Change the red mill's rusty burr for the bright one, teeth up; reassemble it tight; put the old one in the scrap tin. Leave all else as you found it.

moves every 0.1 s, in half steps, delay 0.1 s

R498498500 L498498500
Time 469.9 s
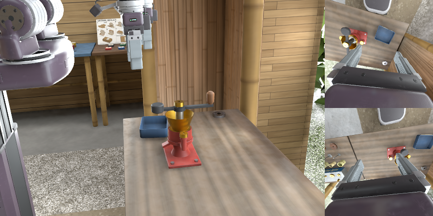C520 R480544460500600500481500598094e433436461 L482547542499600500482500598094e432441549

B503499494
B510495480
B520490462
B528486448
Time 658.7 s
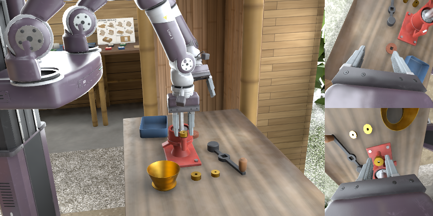C520 R513607484500600500404500470036e479491472 L536603556519582446405501468076e487500571

R498498498502380498500
R498498498500380500500
R498498498500380500500
R498498498500396498477
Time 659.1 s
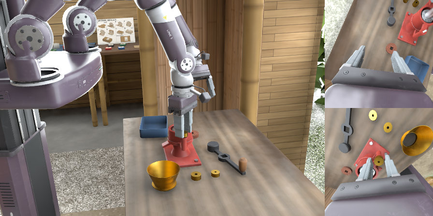C520 R513607485500600500452500412036e479491472 L536603556519582446405501468076e487500571

R498498498500476498500
R498498498500566500500
R498498498500612500500
R498498498500620500500
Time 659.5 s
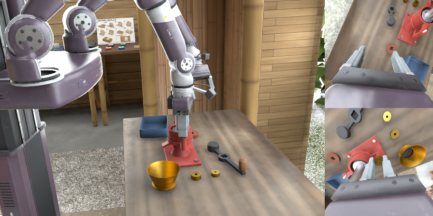C520 R513607484500600500470500404024e479490472 L536603556519582446405501468076e487500571

R498498498500622500500
R498498500500622500500
R498498500500620500500
R498498500500620500500
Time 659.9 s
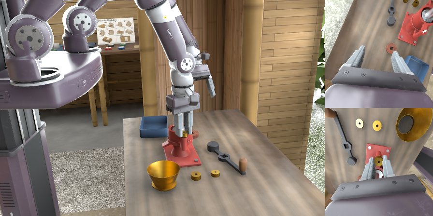C520 R513607484500600500404500473024e479490472 L536603556519582446405501468076e487500571

R498498498500622500500
R498498498500622500500
R498498498500620500500
R498498498500620500500
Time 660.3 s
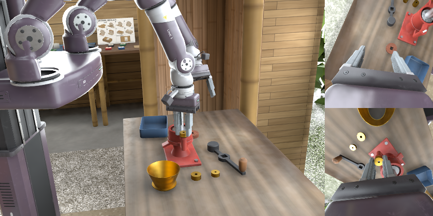C520 R513607484500600500412500548024e479490472 L536603556519582446405501468076e487500571

R498498500500622500500
R498498500500620500500
R498498500502620500500
R498498500502620500500
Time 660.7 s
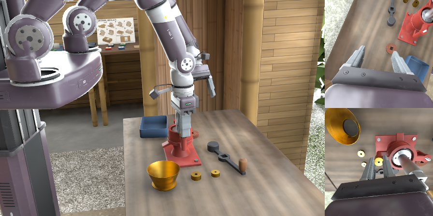C520 R513607484500600500492500600024e479490472 L536603556519582446405501468076e487500571

R498498498500622500500
R498498498500622500500
R498498498500620500500
R498498500500620500500
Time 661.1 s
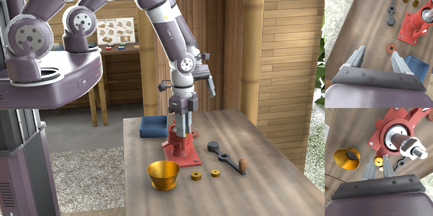C520 R513607484500600500564500577024e479490472 L536603556519582446405501468076e487500571

R498498500500622500500
R498498500500622500500
R498498500500620500500
R498498500500620500500
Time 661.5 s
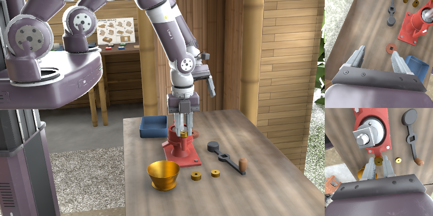C520 R513607484500600500600500499024e479490472 L536603556519582446405501468076e487500571

R498498498500620500500
R498498498500612500500
R498498500500572500500
R498498500500528500500
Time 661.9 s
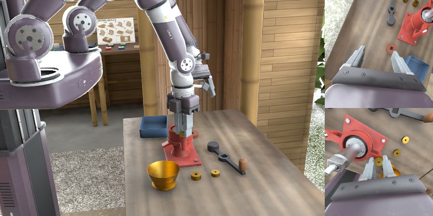C520 R513607484500600500559500419024e479490472 L536603557519582446405501468076e487500571

hold
hold
R498498500500450500512
R498498498500402500500
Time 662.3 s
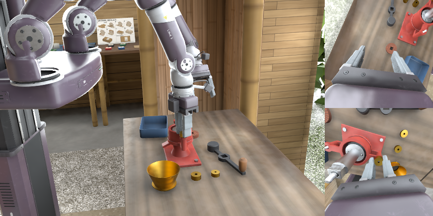C520 R513607484500600500558500418024e479490472 L536603556519582446405501468076e487500571

R496498498502380500500
R496500498502378500500
R498500498500380500500
R498498498500378500500
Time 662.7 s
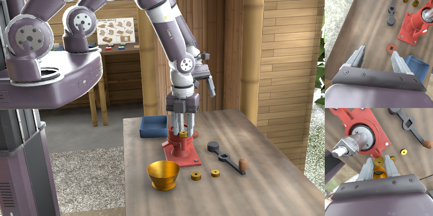C520 R513607485500600500600500491036e479491472 L536603556519582446405501468076e487500571

R498498498500378500500
R498498498500380500500
R498498498500380500500
R498498498502380500500
